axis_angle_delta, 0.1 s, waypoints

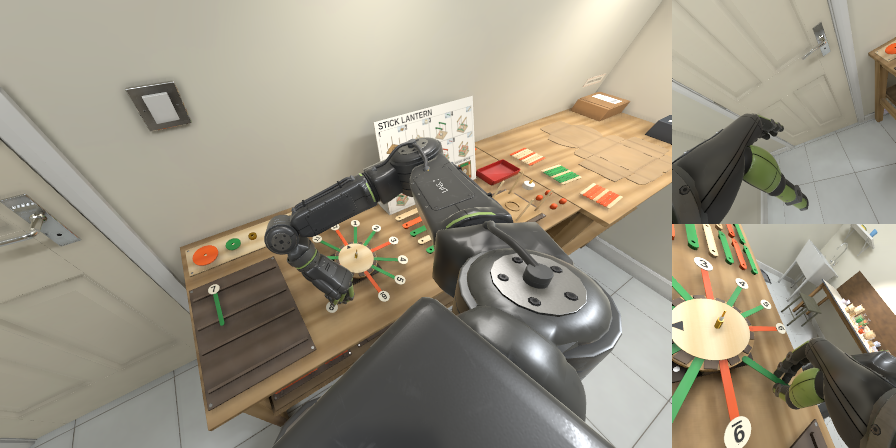R 292 -238 33, -9 4 -100, -86 -50 6, 5, tips 16 36 124, 24 56 126, 6 56 125, -10 43 56, -22 42 51. L 325 494 344, 0 0 -100, -100 0 0, 96, tips 15 12 123, 21 -106 124, 4 -106 125, -13 -107 122, -28 -104 102. Base. Head -41 48. Camera 81 -50 606, 50 -44 -74, -66 -75 0

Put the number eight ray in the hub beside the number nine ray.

right position: 0.4 -1.2 -0.1; rotation: -0.79 -0.61 -0.04 0.5; gripper: 0.0; thumb: 0.1 1.0 -0.3; index: -0.1 -0.6 -0.3; middle: 0.1 -0.4 -0.2; ring: 0.0 0.0 0.0; little: 0.1 -0.1 0.1
left position: 0.0 0.0 0.0; rotation: 0.70 -0.71 0.00 0.1
base: 0.0 0.0 0.0
head: 0.4 0.0
